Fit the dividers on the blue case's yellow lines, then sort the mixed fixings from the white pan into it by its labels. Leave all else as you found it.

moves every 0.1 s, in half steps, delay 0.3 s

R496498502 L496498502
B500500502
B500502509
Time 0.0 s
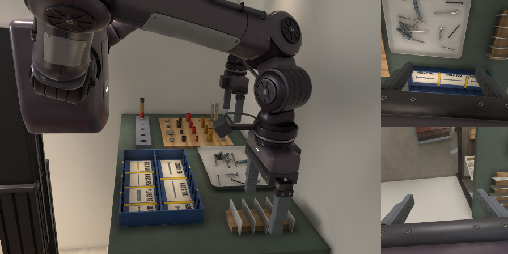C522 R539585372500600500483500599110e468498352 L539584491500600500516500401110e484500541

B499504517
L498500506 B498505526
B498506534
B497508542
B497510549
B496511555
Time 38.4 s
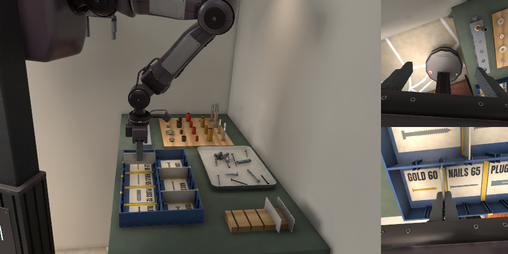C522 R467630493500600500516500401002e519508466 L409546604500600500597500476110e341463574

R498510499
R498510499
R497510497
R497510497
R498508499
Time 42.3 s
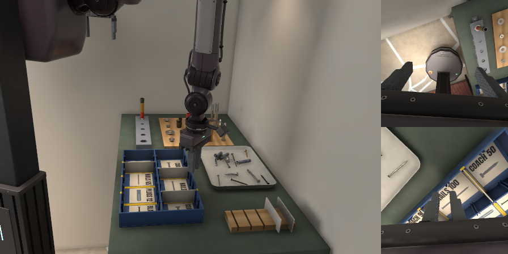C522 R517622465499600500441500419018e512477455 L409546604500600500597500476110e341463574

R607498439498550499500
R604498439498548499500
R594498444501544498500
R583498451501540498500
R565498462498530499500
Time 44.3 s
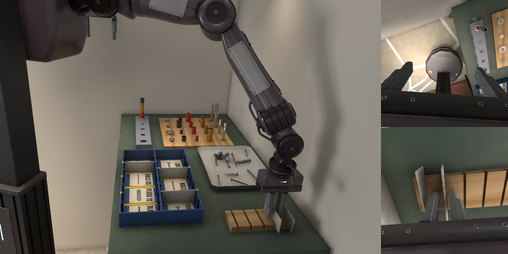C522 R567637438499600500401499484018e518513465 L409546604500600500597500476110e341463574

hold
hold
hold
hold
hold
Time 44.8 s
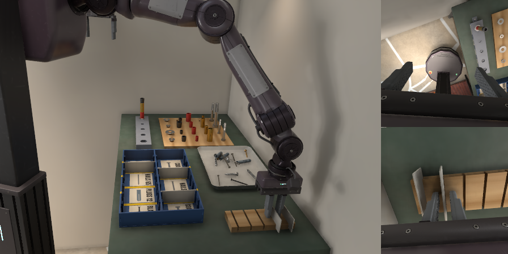C522 R567637438499600500401499484017e517513464 L409546604500600500597500476110e341463574

hold
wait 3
R497496500
hold
hold
hold
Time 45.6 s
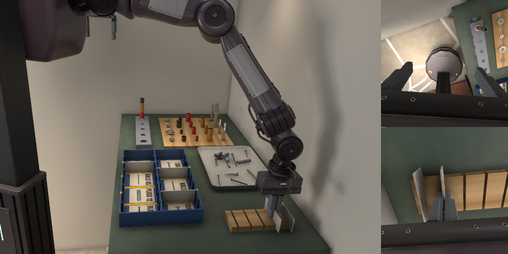C522 R567637438499600500401499484002e518513464 L409546604500600500597500476110e341463574

R497474497
R496448499
R490430502501496498500
R475426507500490500500
R435448520500472500500e489418479
R396480534500454500500
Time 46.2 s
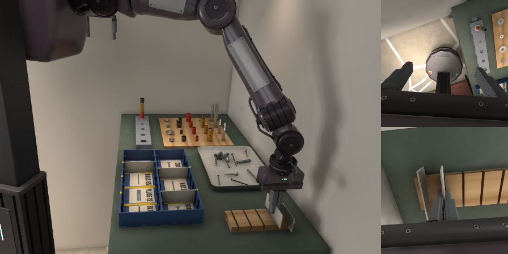C522 R567630438500600500401500484002e517500460 L409546604500600500597500476110e341463574

R379496541502444501500
R375498542502442501500
R374500544502442501500
R372500542500442500500
R372498540500442500500
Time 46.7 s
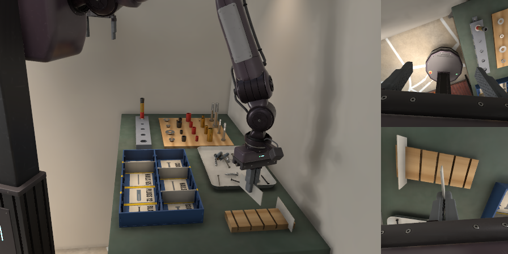C522 R544621445500600500414500449002e514480458 L409546604500600500597500476110e341463574

R374498541500442503500
R375498542500444503500
R374500541500444500500
R374500541502442501500
R378498539502442501500
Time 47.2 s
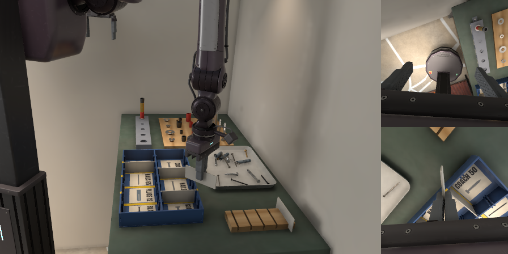C522 R510621458500600500454499411002e513476461 L409546604500600500597500476110e341463574

R386498536502448501500
R401502531500456500500
R433516519500470500500
R465526509500484500500
R486518504
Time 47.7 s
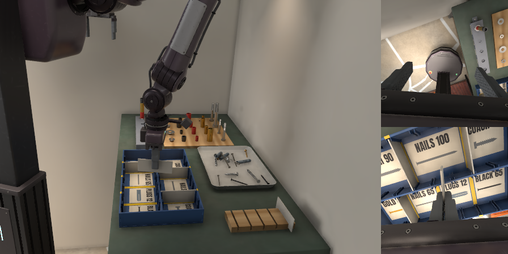C522 R477621469499600500505500400002e517487462 L409546604500600500597500476110e341463574

hold
R498500499501500498500
hold
hold
hold
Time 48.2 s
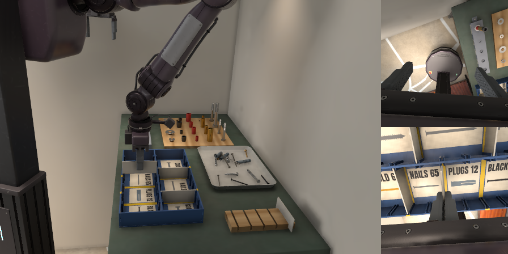C522 R470625471499600500516500401002e518494463 L409546604500600500597500476110e341463574

hold
R500500497
hold
R498500496
hold
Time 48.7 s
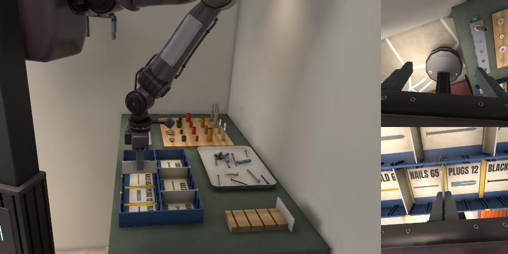C522 R470625471500600500516500401002e518494463 L409546604500600500597500476110e341463574

hold
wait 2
R498502499
R498506499
R497510500
R497510500
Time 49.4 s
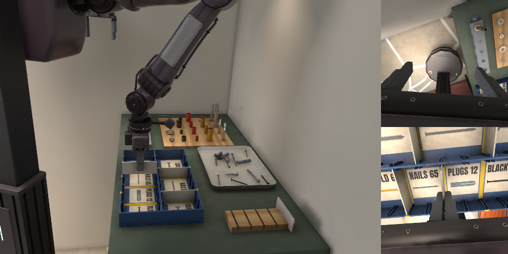C522 R471626471500600500516500401002e518494463 L409546604500600500597500476110e341463574

R498510499
R497510497
R497510497
R498510499
R497510497
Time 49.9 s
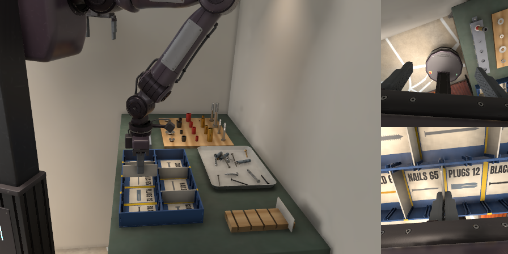C522 R471629471500600500516500401002e518498463 L409546604500600500597500476110e341463574

R497510497
R498508499
R498508499
R497510497
R497510497
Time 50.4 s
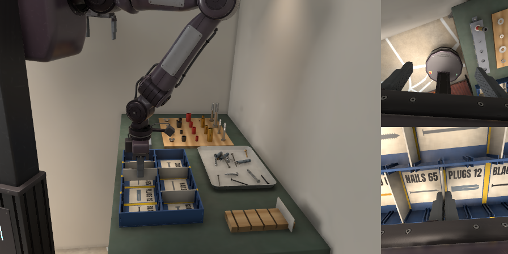C522 R471632471500600500516500401002e518501463 L409546604500600500597500476110e341463574

R498510499
R498510499
R497510497
R497510497
R498510499
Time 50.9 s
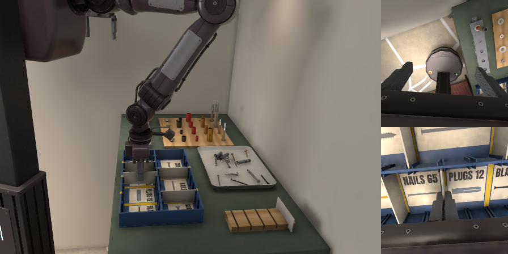C522 R471635471500600500516500401002e518504463 L409546604500600500597500476110e341463574

R498510499
hold
hold
hold
R498500499500500500516
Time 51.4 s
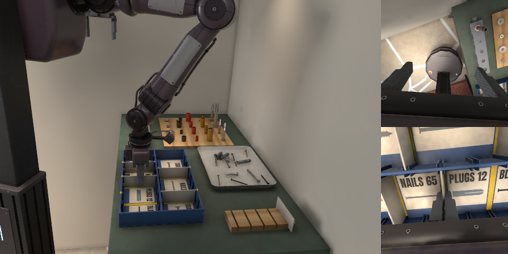C522 R471637471500600500516500401002e518506463 L409546604500600500597500476110e341463574

hold
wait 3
R496500499
R496490499
R497466497
R504444495500502500500
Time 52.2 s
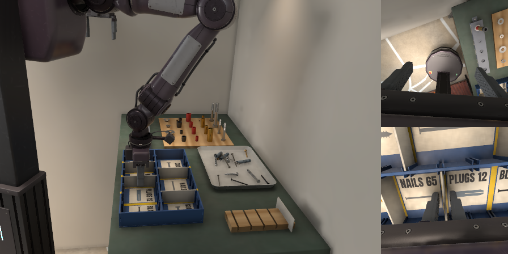C522 R471638471500600500516500401018e518507463 L409546604500600500597500476110e341463574

R517428493500508500500
R542432486500518500500e487402491
R580462472500536500500e482412490
R614490464500550500500e483434493
R626500459500554500500e485454492
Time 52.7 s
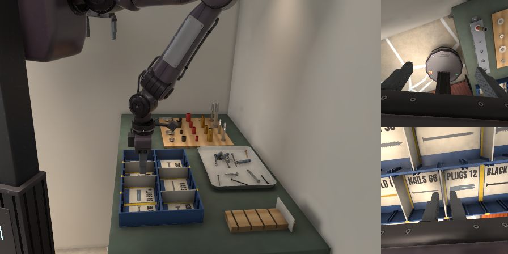C522 R476623470500600499509499400018e517488462 L409546604500600500597500476110e341463574

R628500460500556500500
R626498459500556500500
R623498459500554500500
R625498461501554498500
R625500461501554498500
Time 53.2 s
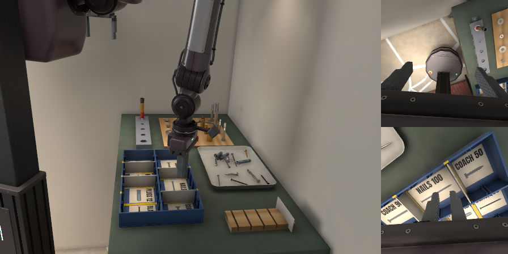C522 R510622459499600500459499409018e513477460 L409546604500600500597500476110e341463574

R625500461500554500500
R623500459498556499500
R625498461498556499500
R621498462498552499500
R611498464498548499500
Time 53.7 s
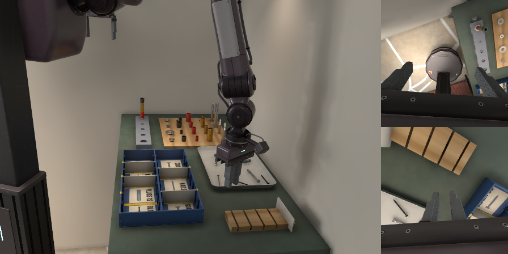C522 R545622448499600500419500442018e515483459 L409546604500600500597500476110e341463574

R593498470500542497500
R569496478500530497500
R543496484501518498500
R518496492501508498500
R501498498
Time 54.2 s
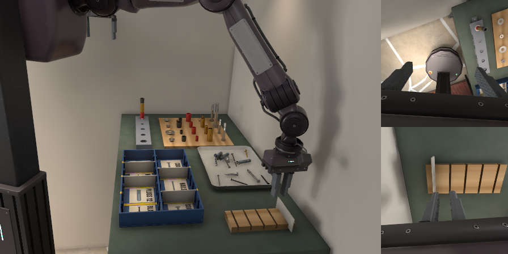C522 R574622440499600500402499481018e518499461 L409546604500600500597500476110e341463574

hold
hold
hold
hold
hold
